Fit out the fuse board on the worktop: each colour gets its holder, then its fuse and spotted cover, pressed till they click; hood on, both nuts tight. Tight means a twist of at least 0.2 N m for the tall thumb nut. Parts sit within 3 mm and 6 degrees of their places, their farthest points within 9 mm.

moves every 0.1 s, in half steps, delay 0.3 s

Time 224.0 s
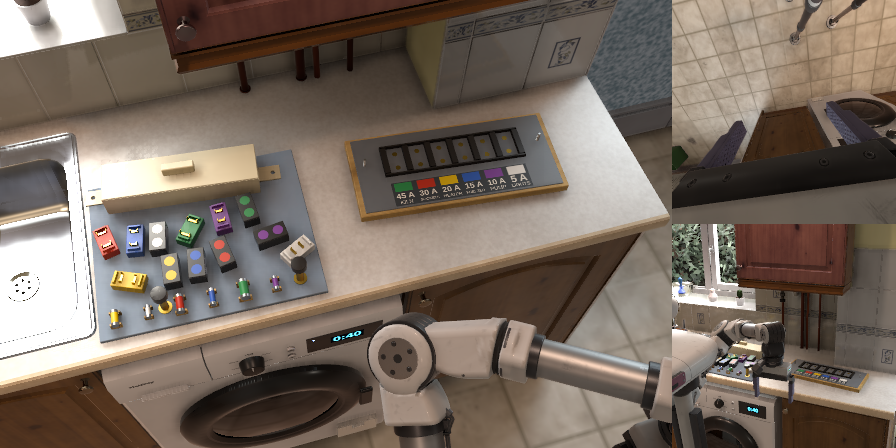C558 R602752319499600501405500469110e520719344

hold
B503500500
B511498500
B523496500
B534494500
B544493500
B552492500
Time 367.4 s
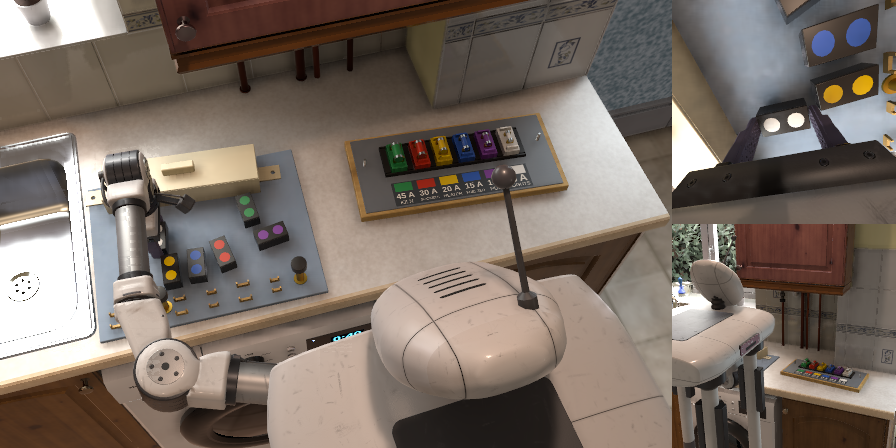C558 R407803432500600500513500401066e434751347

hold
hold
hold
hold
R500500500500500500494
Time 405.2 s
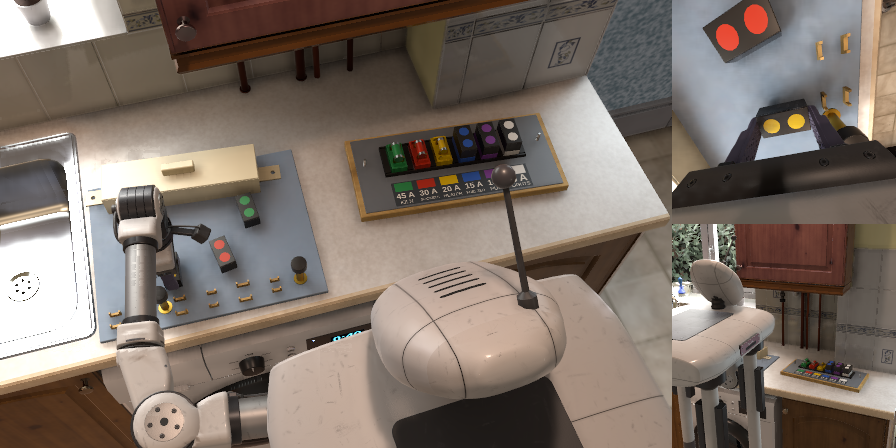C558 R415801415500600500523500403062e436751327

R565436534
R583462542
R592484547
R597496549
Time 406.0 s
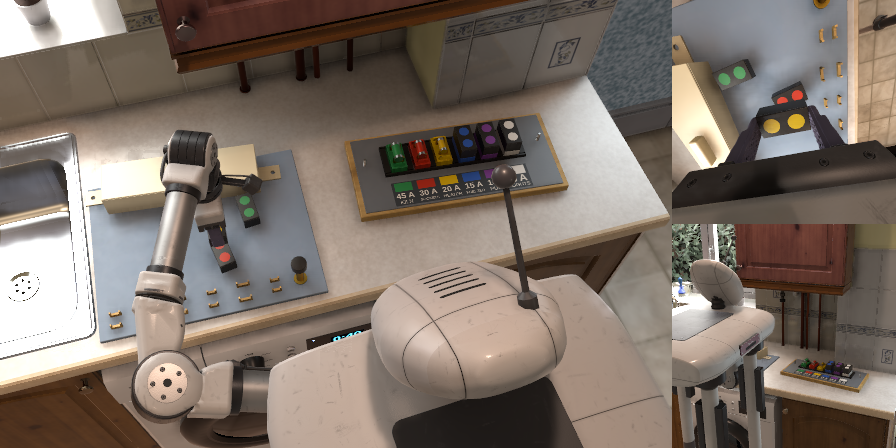C558 R444781430499600500523500403062e437737341

R596500549
R595500550
R596500549501502498500
R597500549
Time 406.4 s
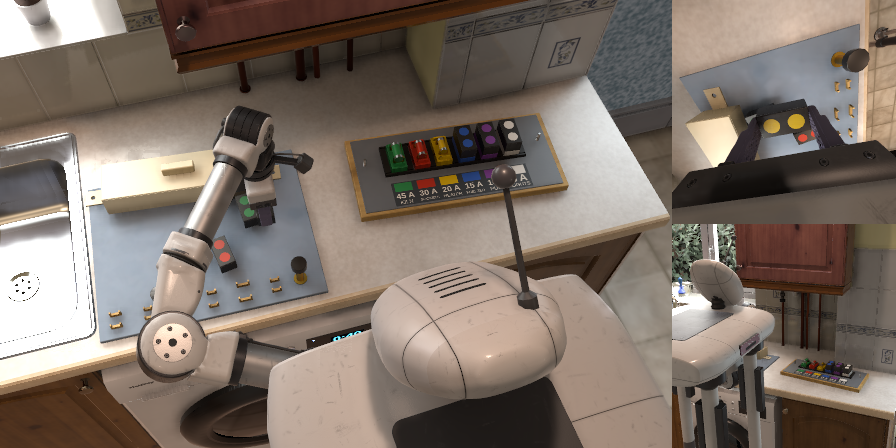C558 R463781439499600500521500402062e438735352

R597500549
R596500549500502500500
R595500550
R595500550
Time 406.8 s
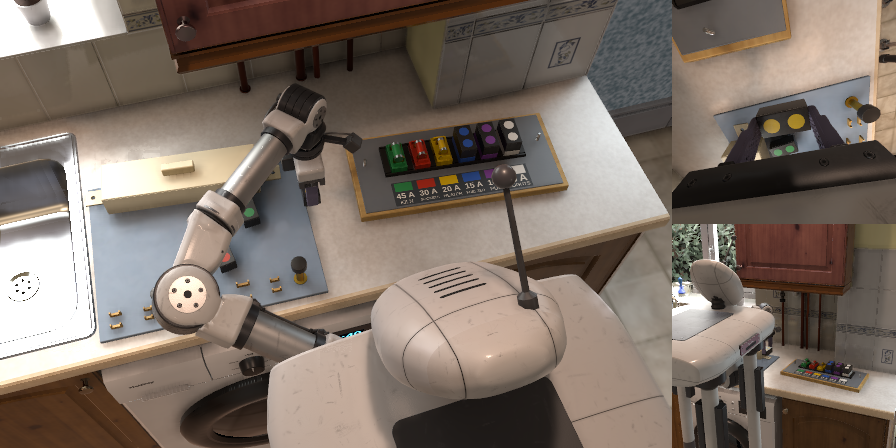C558 R486781452500600500521500402062e443732373

R597500549
R597500549500502500500e551516587
R596500549e556522586
R595502550
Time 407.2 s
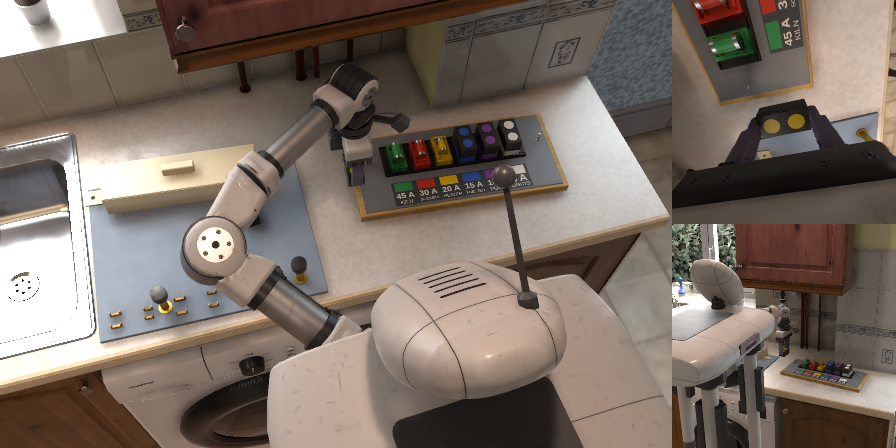C558 R507781463500600500520500402062e453730392

R596500549
R594500548
R590502547501502498500
R577508540
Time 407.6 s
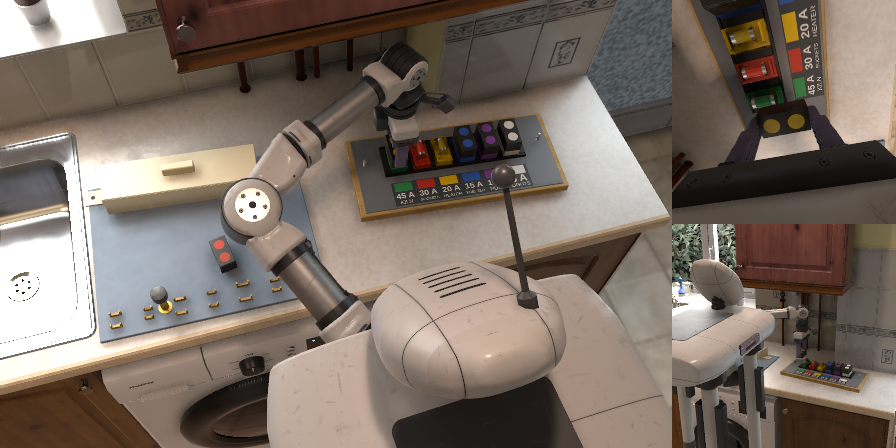C558 R526782473499600500519500402062e463732405

R561512531
R540516520
R520518511
R507512504
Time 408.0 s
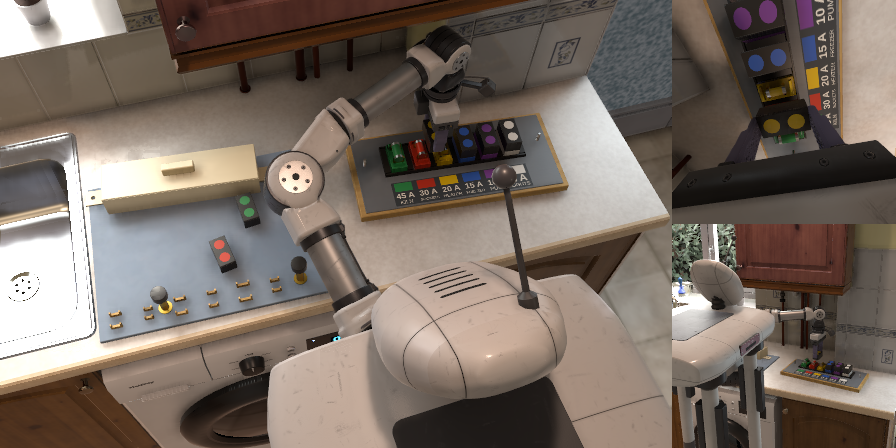C558 R545783483500600500518500402062e482734420

hold
hold
R498510499
R499522497
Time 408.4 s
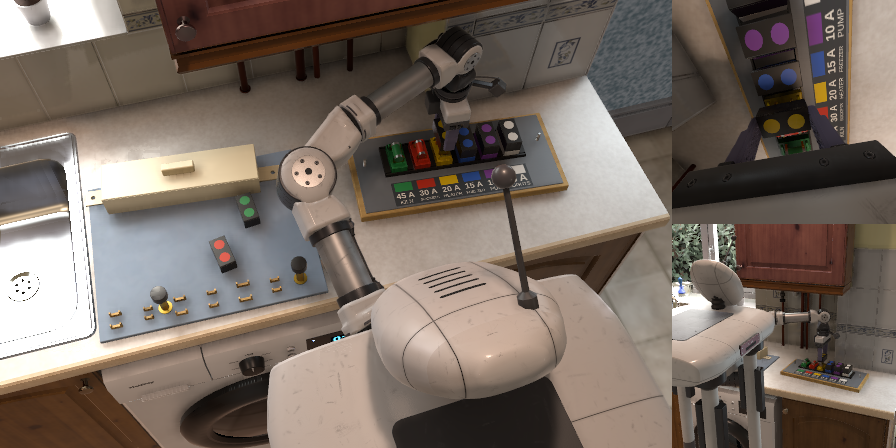C558 R548785484500600500518500402062e484735422

R501530498
R500532500
R500526500
R500518500
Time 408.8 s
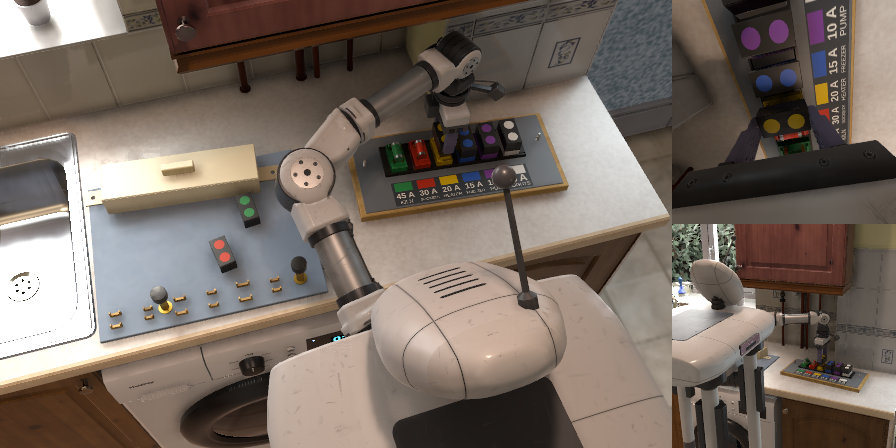C558 R548789484500600500518500402062e483736422

R500510500
hold
hold
R500502500499502502510
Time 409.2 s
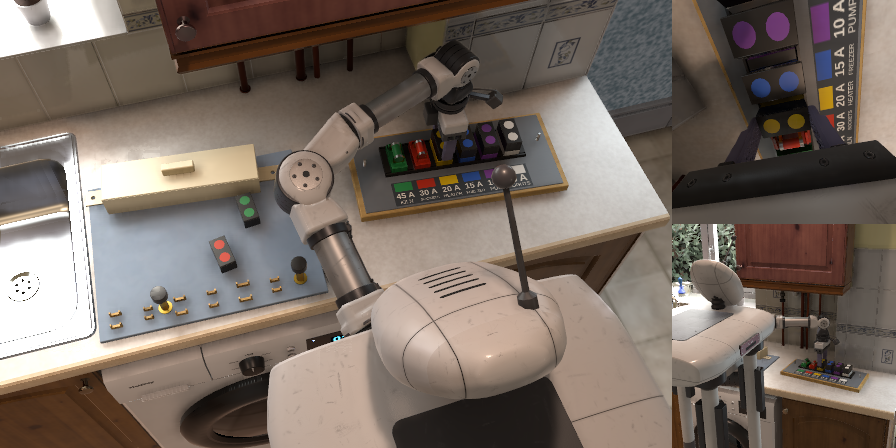C558 R548793484500600500518500402062e483739422

R500502500499502502504
R500492500500500500500
R500474500
R500470500
R500482500
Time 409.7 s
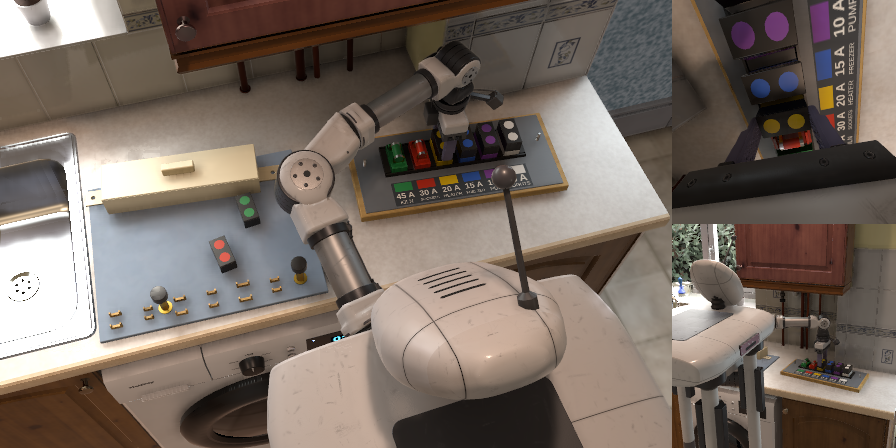C558 R548793484499600500517500402062e483738422

R500494500
hold
R500500500500500500460
hold
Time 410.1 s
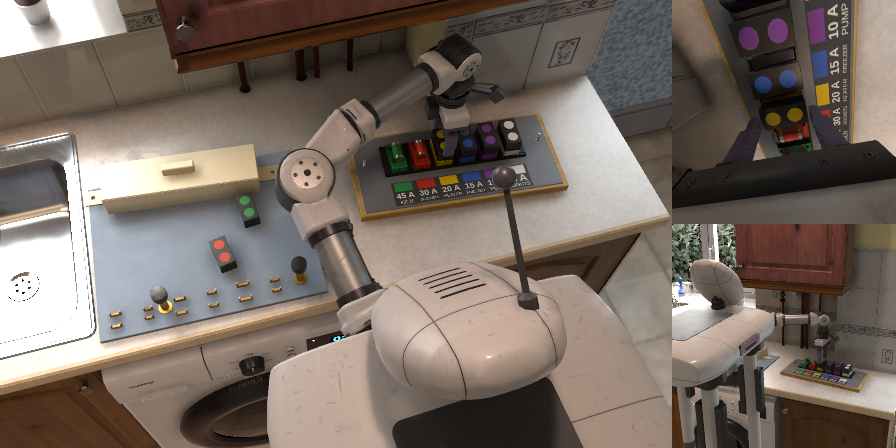C558 R548789484500600500518500402066e483736422

hold
hold
hold
R500508500
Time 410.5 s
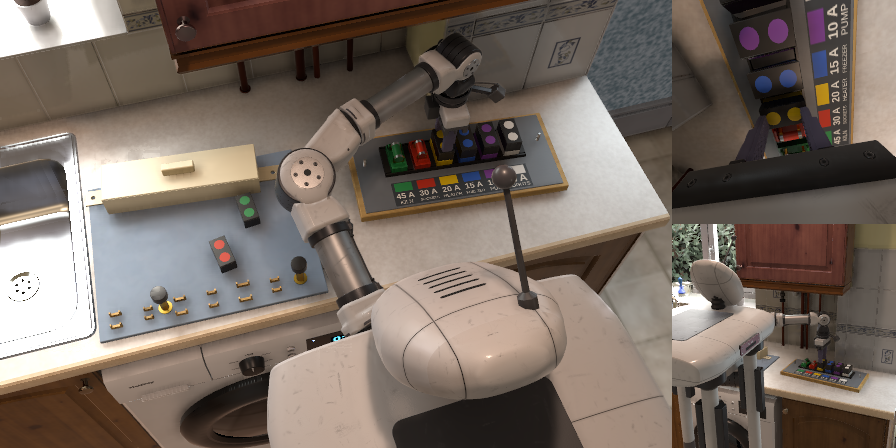C558 R548789484500600500518500402037e483736422

R500516500
R500522500
R500530500
R500538500
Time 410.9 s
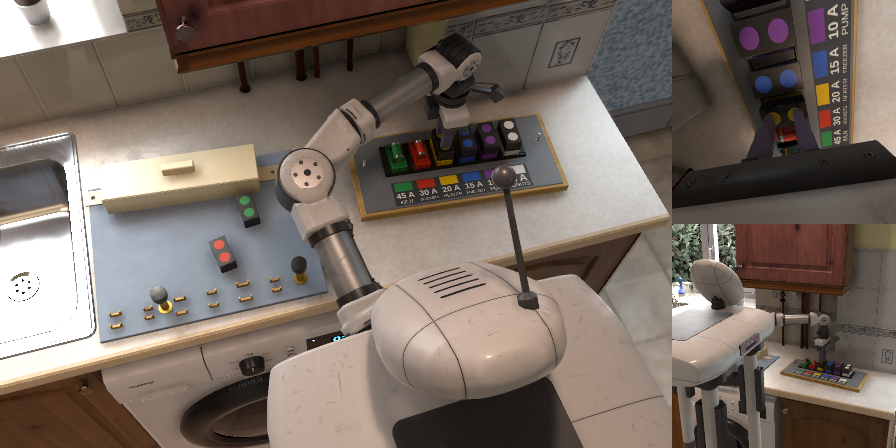C558 R548789484500600500518500402026e483737422

R500546500
hold
hold
R500528500
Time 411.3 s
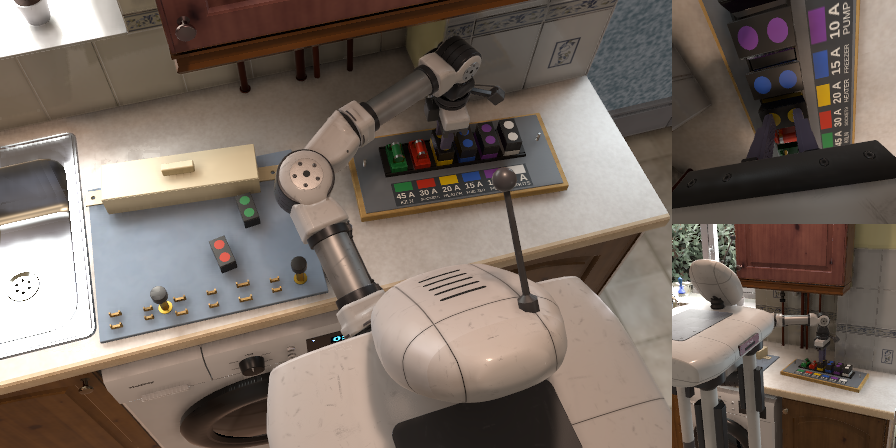C558 R548790484500600502518502402026e483737422

R498510499
R485486493
R466466482498498499500
R438466465500496500500
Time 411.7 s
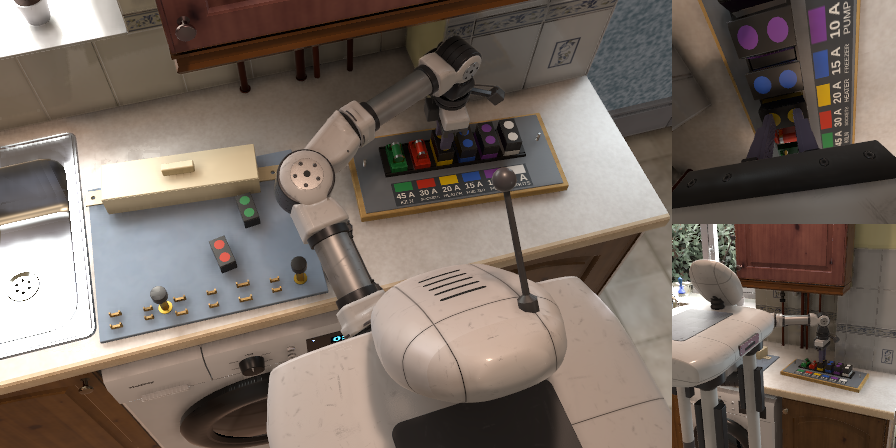C558 R548790484500600501518501402026e483737422

R415486453500496500540
R405498450500494500540
R405500450500494500540
R406500448500494500540
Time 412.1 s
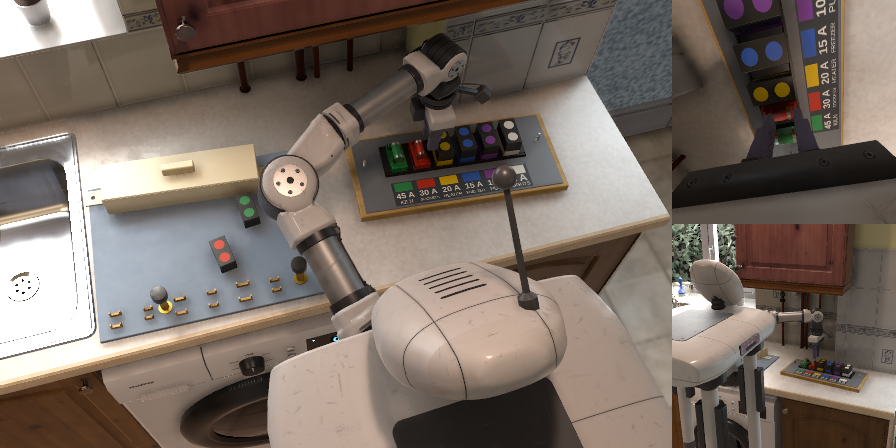C558 R535785477500600500520500402026e472734414

R406500448498494499536
R404500447498492499500
R403500449499492502500
R405500450499492502500
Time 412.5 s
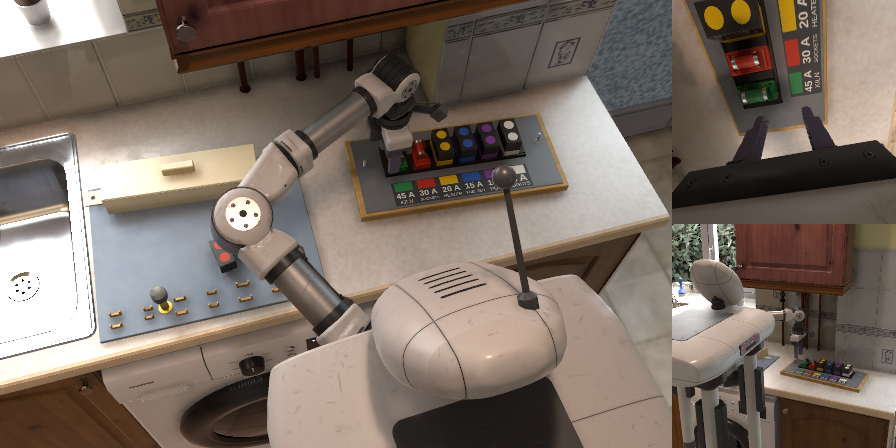C558 R517785467500600501524501403056e459733402

R405502450498492499500
R405500450498492499500
R405500450499492502500
R406500448499492502500
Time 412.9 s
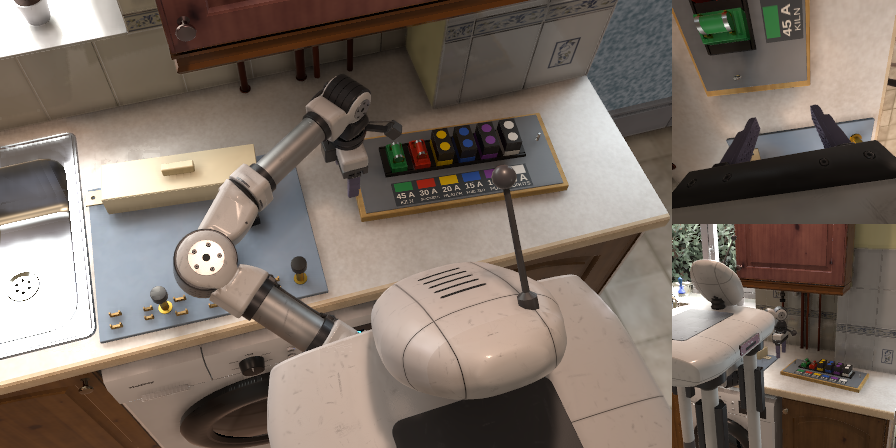C558 R494785454500600500530500405070e445735379

R406500448500494500500
R405500450500494500500
R405500450500492500500
R405500450499492502500
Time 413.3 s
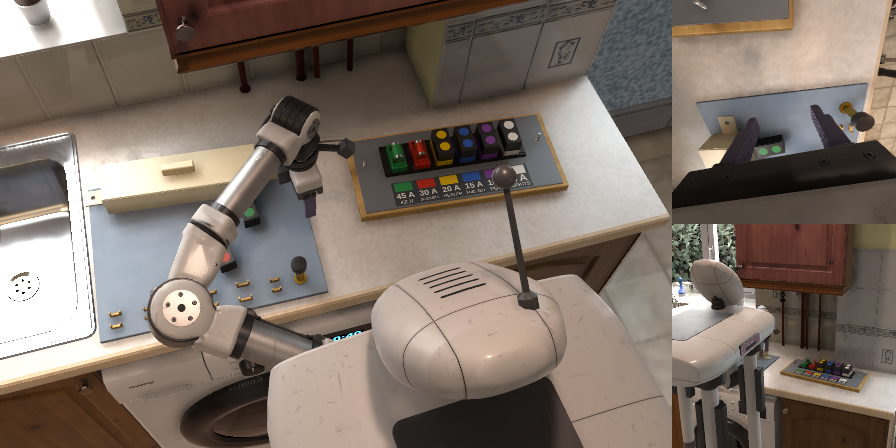C558 R476785444500600500535500406070e440736365

R405502450499494502500
R407502450500496500500
R414504455500496500500
R442526470499496502500
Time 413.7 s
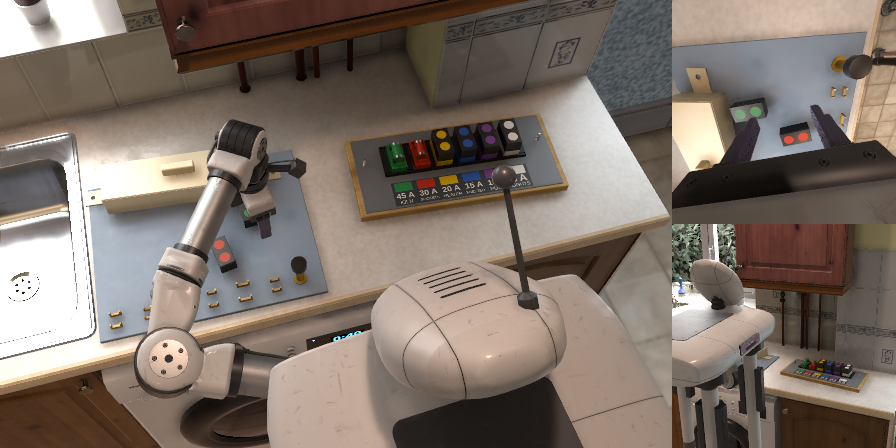C558 R452785431499600500540500409070e436740344

R473548485
R491548495
R498532499500498500500
R500516500
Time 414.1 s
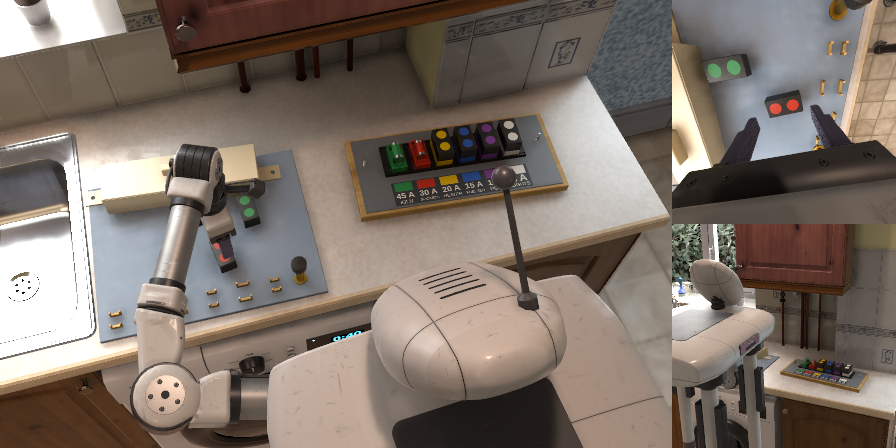C558 R440789424500600500543500409070e436743336

hold
hold
R502500501
hold
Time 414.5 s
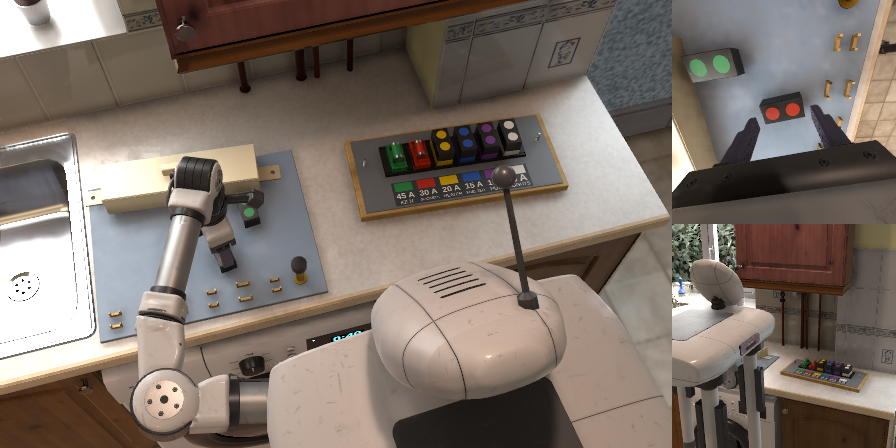C558 R439795424499600500543500410070e436746334

hold
R499512502
R499524504
R499532502
R500532500500502500500
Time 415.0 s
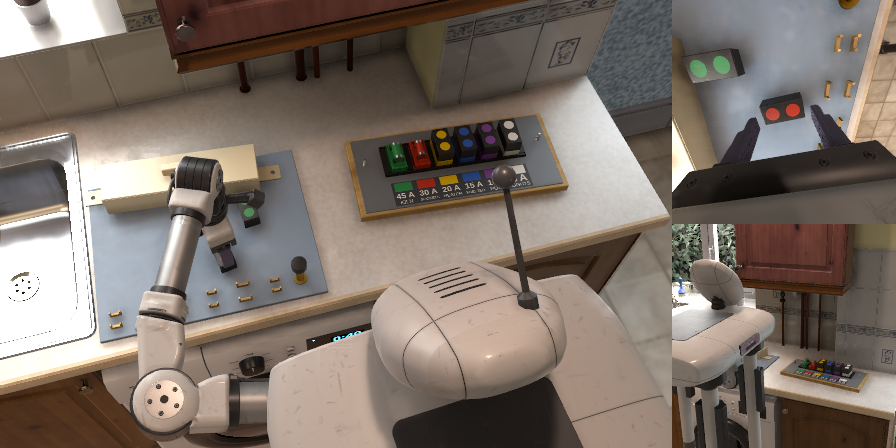C558 R439795424499600500543500410070e436746334

R500524500
R500516500
R500508500
hold
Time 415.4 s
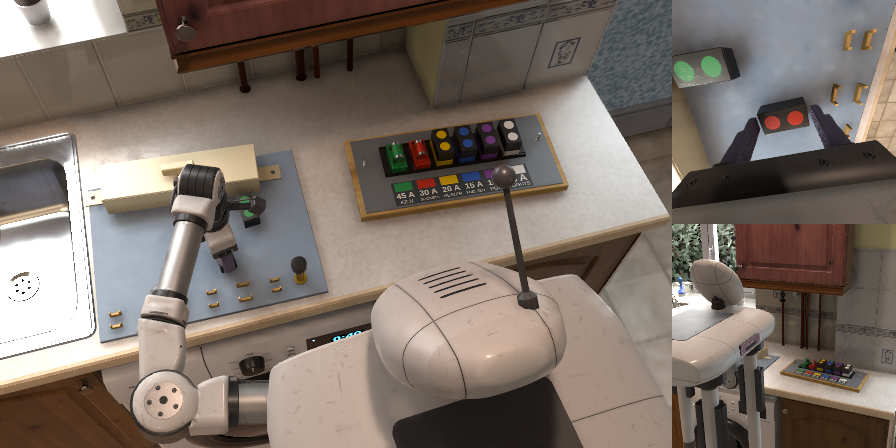C558 R439802424499600500543500409070e435750335

hold
R500500500500500500486
hold
hold
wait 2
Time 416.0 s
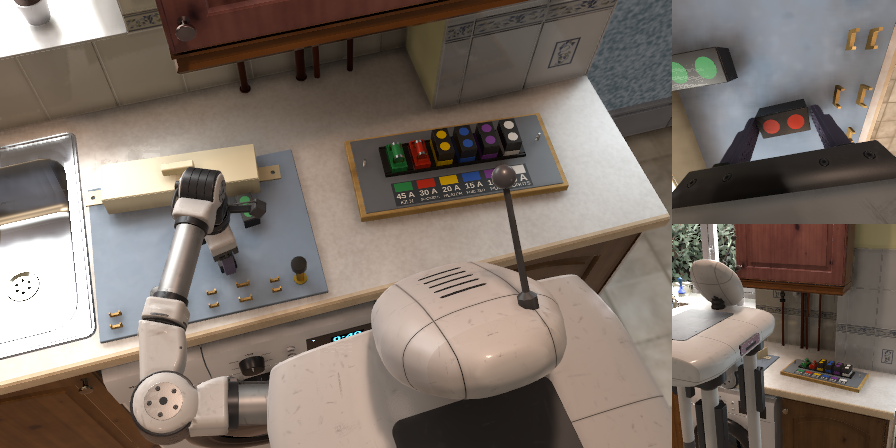C558 R439803424499600500543500409070e435750335

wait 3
R500484500
R500464500
R503438503
R514422509500502500500
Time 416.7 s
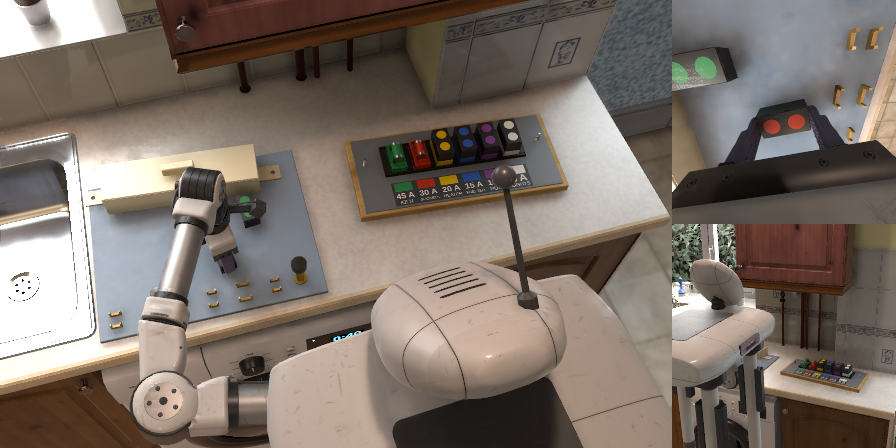C558 R439803424499600500543500409062e435750335

R537424521498504499500
R562438535498506499500
R579462547500506500500
R591484551501506498500
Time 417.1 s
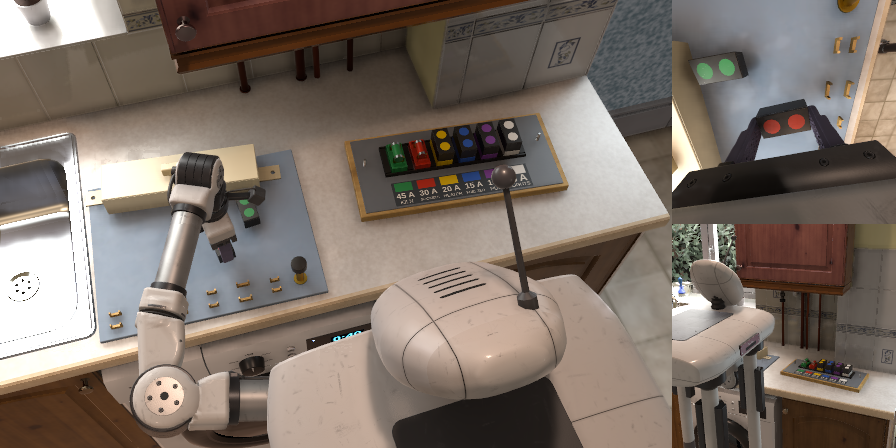C558 R441789426499600500542500409062e436742338

R594494552501508498500
R594500554500508500500
R594502554500508500500
R594500554500508500500
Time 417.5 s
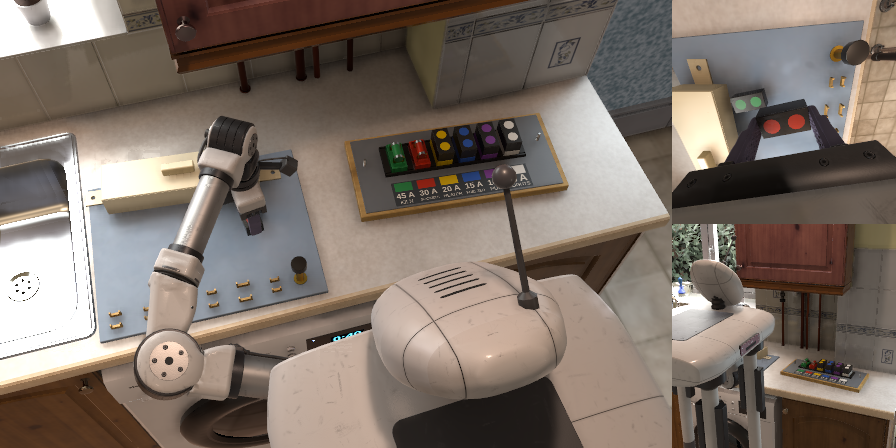C558 R459782436500600500537500407062e437737352

R594500554501508498500
R592500554501508498500
R592500554500508500500
R594500552500508500500
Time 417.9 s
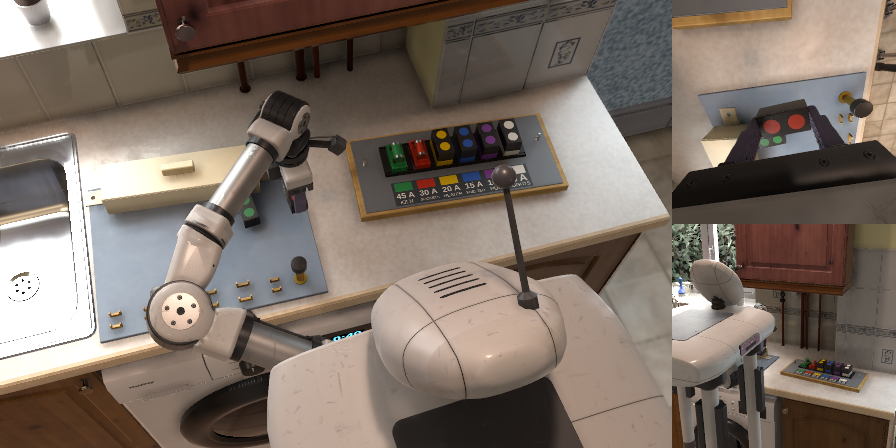C558 R477782447499600499532500405062e440735366

R594500554500508500500
R594500554503508499500
R594500554503508499500
R592500554500508500500
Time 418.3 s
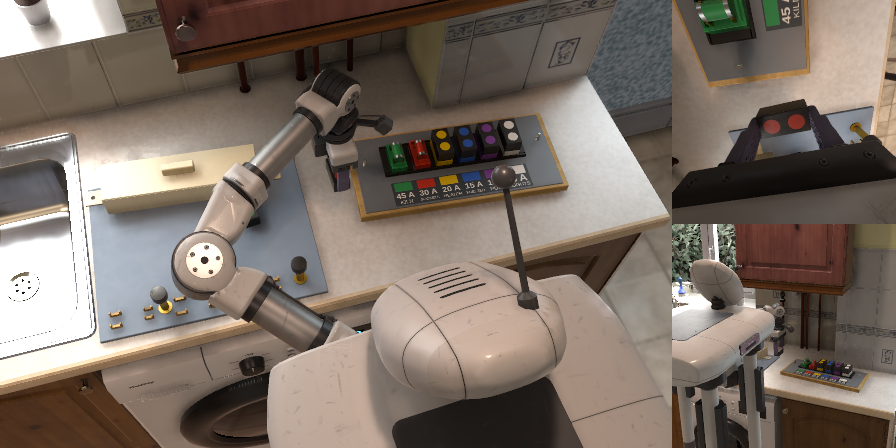C558 R497782459500600499527499404062e448733385

R590500553500506500500
R587502550502504501500
R575508542502504501500
R558514534
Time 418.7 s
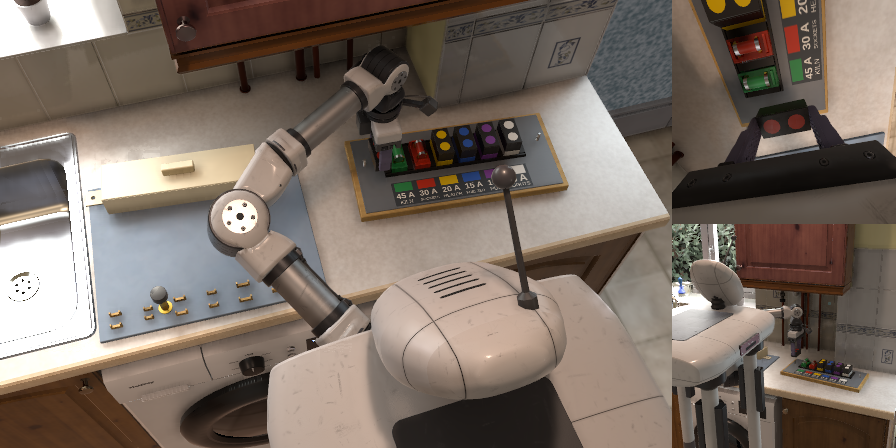C558 R520782472500600499520499402062e464732406

R537518523501502498500
R520518511
R507512504
hold
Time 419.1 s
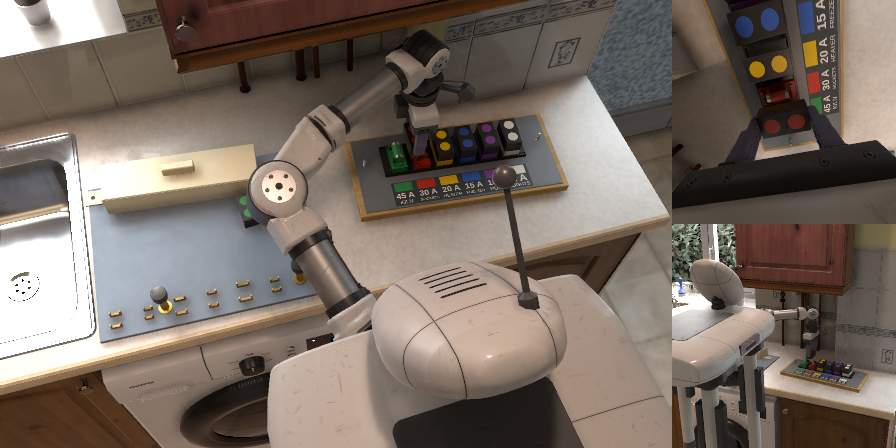C558 R534783481499600500518500402062e474733415

hold
hold
R501510498
R501520498
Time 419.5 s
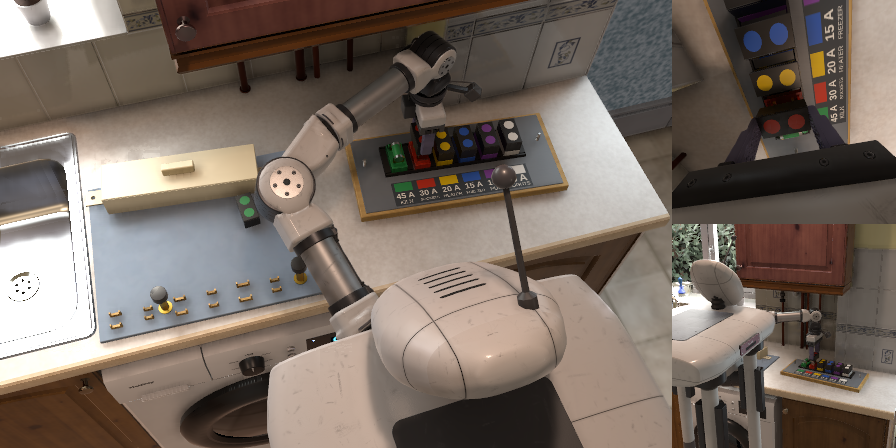C558 R536786482500600500517500402062e475735417

R501528498
R500530500
R500526500
R500518500
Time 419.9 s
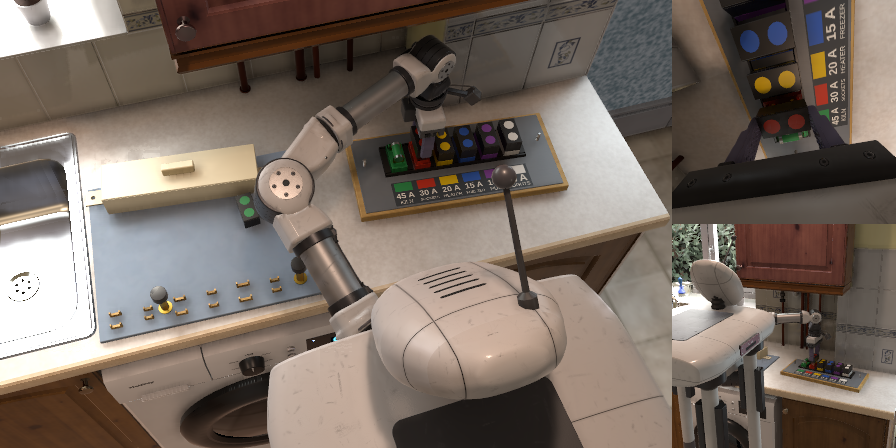C558 R537790482500600500517500402062e475736417

R500510500
hold
hold
R500502500500500500510
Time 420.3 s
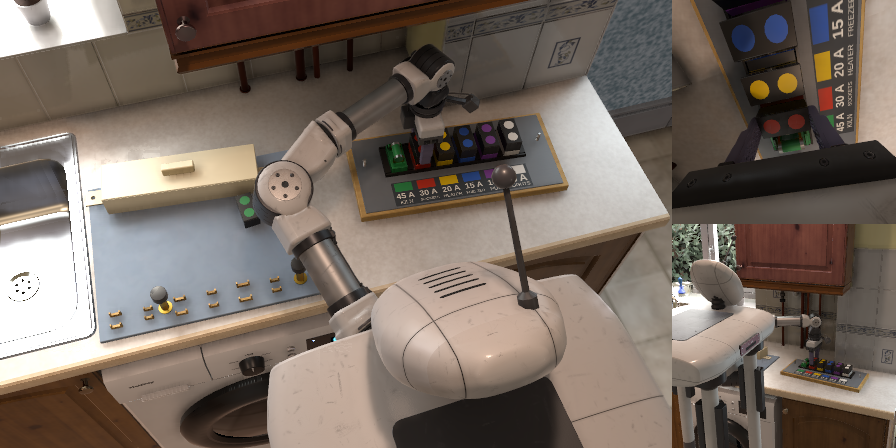C558 R537794482500600500517500402062e474738417

R500502500500500500504
R500492500
R500474500
R500468500
R500480500
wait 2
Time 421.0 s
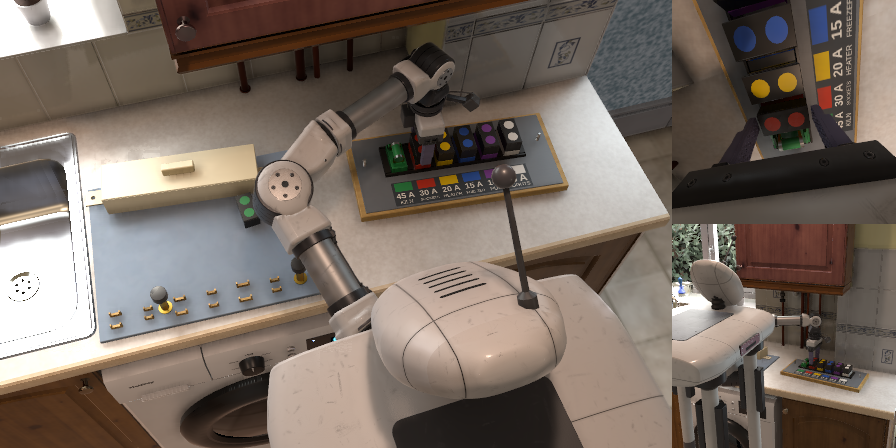C558 R537790482500600500517500402066e475736417

R500500500500500500460
hold
hold
hold
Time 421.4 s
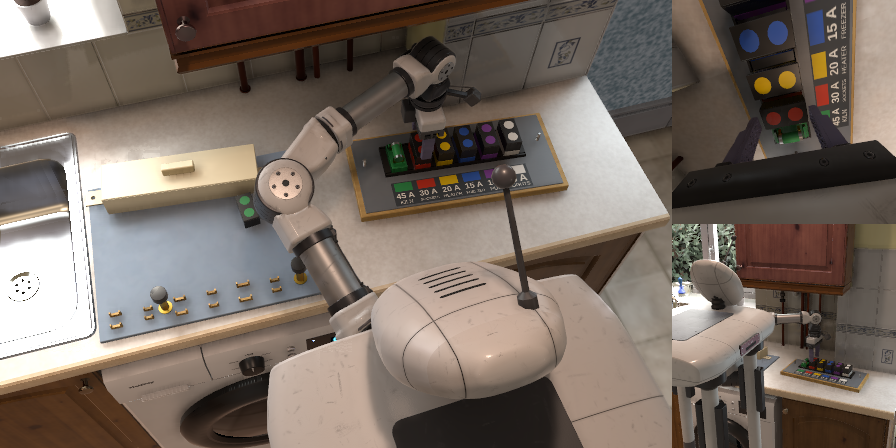C558 R537789482500600500517500402059e475736417

hold
R500508500
R500516500
R500522500
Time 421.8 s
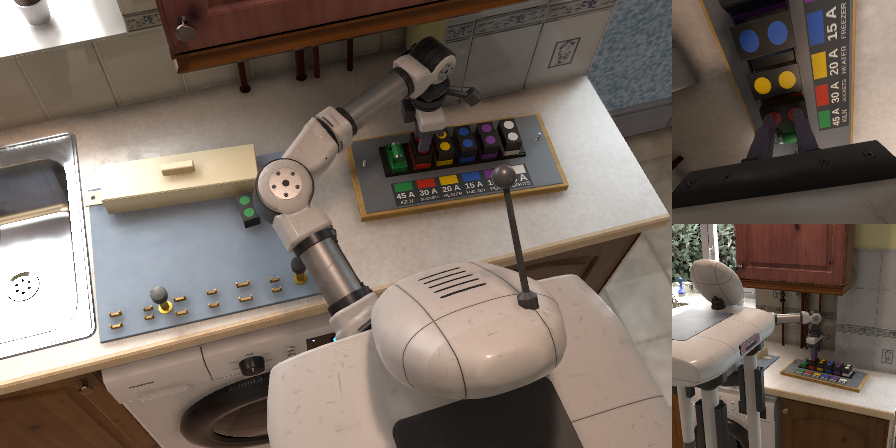C558 R537789482500600500517500402026e475736417

R500528500
R500536500
R500542500
R500542500
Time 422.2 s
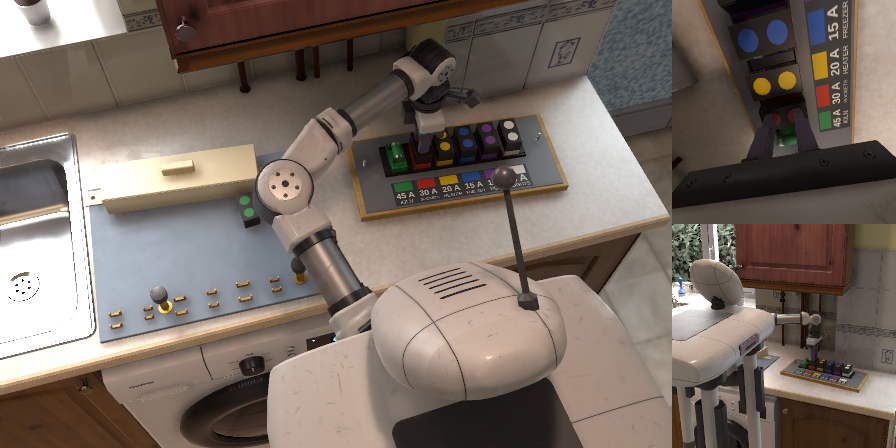C558 R537790482500600501517501402026e475737417

hold
hold
R500526500
R496506499
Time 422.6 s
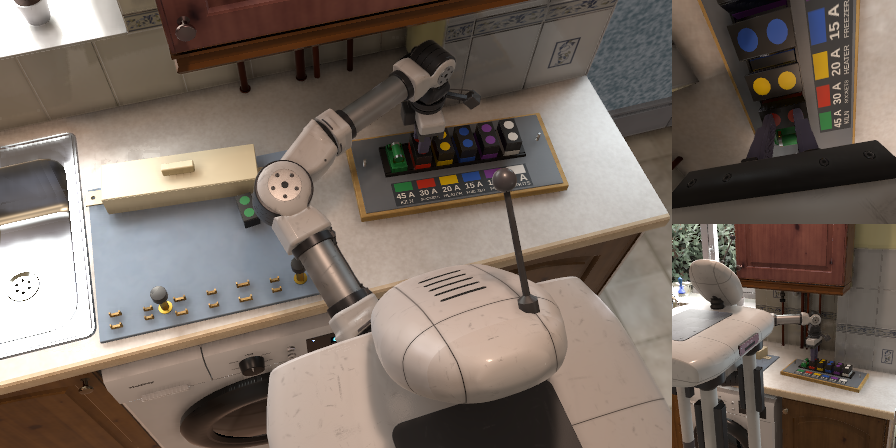C558 R537790482500600501518501402026e475737417

R480484491498508499500
R457464484500516500500
R428468474500526500500
R406488467500534500515
R396500463500542500500
